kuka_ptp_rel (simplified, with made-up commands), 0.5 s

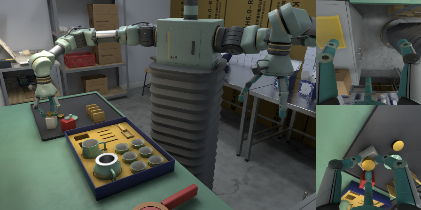R joints 84 72 -101 84 -115 87 10, 449 -527 978, 0 1 -100, -92 39 1, 40, tips 0 -28 147, 24 14 146, -24 14 146. L joints 123 75 -109 117 -118 121 -90, 376 403 1181, 0 0 -100, 0 -100 0, 142, tips 0 82 147, 71 -41 147, -71 -41 147. Torso joints 491. Base. Camera 1157 428 1456, -82 -43 -38, -47 88 0

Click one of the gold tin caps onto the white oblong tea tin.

R: PTP_REL {A1 2.02, A2 0.81, A3 0.15, A4 1.93, A5 -1.66, A6 2.50, A7 0.26}
R: GRIP(41.2)
R: SET_middle({middle_x -1.0, middle_y -0.2, middle_z 0.0})
